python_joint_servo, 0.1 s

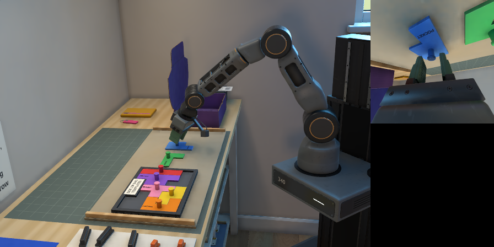R joints 43 22 108 -17 25 31, 422 -365 871, 23 -39 -89, 86 52 0, 33. Torso joints 387. Base. Camera 1067 899 1451, -45 -82 -35, -87 49 -6
arm.servo_j([0.744, 0.386, 1.885, -0.305, 0.437, 0.532])
arm.gripper.move(0.033)
torso.move(0.387)
base.move(0.000, 0.000, 0.000)

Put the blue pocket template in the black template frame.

arm.servo_j([0.748, 0.417, 1.873, -0.314, 0.418, 0.539])
arm.gripper.move(0.010)
